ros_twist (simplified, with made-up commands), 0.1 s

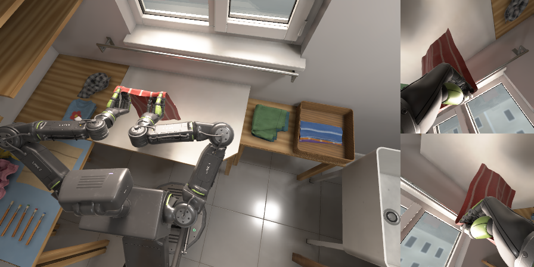R 478 -57 1182, 98 -4 21, 21 1 -98, 0, tips 17 41 125, 25 50 125, 4 46 125, -13 47 122, -28 49 109. L 490 135 1180, 98 -4 20, -20 0 98, 0, tips 12 -39 125, 20 -46 124, 4 -48 125, -13 -47 122, -27 -49 109. Base. Camera 33 -330 1887, 38 11 -92, 12 -99 -7

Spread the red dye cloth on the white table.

right_twist: {linear: {x: -0.003, y: -0.011, z: 0.000}, angular: {x: 0.00, y: 0.00, z: 0.00}}
right_gripper: {position: 0.000}
right_thumb: {thumb_x: 0.000, thumb_y: 0.000, thumb_z: 0.000}
right_index: {index_x: 0.000, index_y: 0.000, index_z: 0.000}
right_middle: {middle_x: 0.000, middle_y: 0.000, middle_z: 0.000}
right_ring: {ring_x: 0.000, ring_y: 0.000, ring_z: 0.000}
right_little: {little_x: 0.000, little_y: 0.000, little_z: 0.000}
left_twist: {linear: {x: -0.003, y: -0.009, z: 0.002}, angular: {x: 0.00, y: 0.00, z: 0.00}}
left_gripper: {position: 0.001}
left_thumb: {thumb_x: 0.000, thumb_y: 0.000, thumb_z: 0.000}
left_index: {index_x: 0.000, index_y: 0.000, index_z: 0.000}
left_middle: {middle_x: 0.000, middle_y: 0.000, middle_z: 0.000}
left_ring: {ring_x: 0.000, ring_y: 0.000, ring_z: 0.000}
left_little: {little_x: 0.000, little_y: 0.000, little_z: 0.000}
cmd_vel: {linear: {x: -0.174, y: -0.147}, angular: {z: -0.33}}
